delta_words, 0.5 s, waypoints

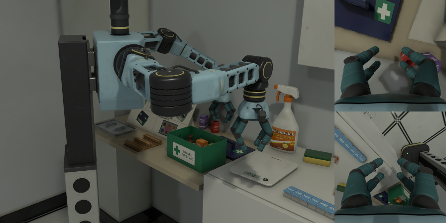R 239 417 986, 0 100 0, -100 0 -6, 29, tips 19 -23 131, 19 23 131, -19 23 131, -19 -23 131. L 261 575 1681, 3 100 -4, -79 5 61, 46, tips 19 31 131, 19 -31 131, -19 -31 131, -19 31 131. Base. Camera 669, 0 31 95, 100 0 0

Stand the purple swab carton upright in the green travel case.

R away 1 tipaway 0 open 1i500500500m500500500r500500500 L left 82 up 8 away 101 tipaway 2 ccw 13 tipleft 2 open 1t500500500i500500500m500499500r500500500 B500500500
